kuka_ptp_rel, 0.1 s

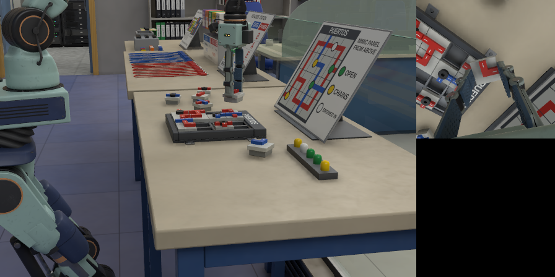R joints -10 39 -26 88 19 58 32, 573 -72 947, -1 1 -100, 80 60 0, 46. Torso joints 350. Base. Camera -114 -1401 1217, 40 88 -27, 91 -42 0

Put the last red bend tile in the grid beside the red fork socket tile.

PTP_REL {A1 3.26, A2 -0.80, A3 1.20, A4 1.00, A5 -1.03, A6 -0.68, A7 -7.99}
GRIP(35.0)
